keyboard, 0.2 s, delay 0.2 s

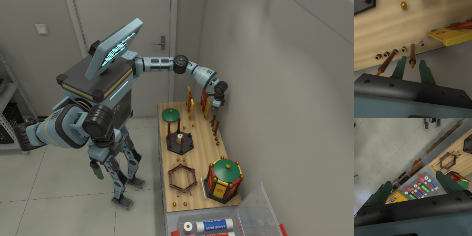R -200 681 438, 0 100 0, 39 0 92, 110. L 322 1102 1147, 0 100 0, 39 0 92, 34. Base. Camera 1273, 3 72 70, 100 -4 0

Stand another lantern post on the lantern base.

L> f5
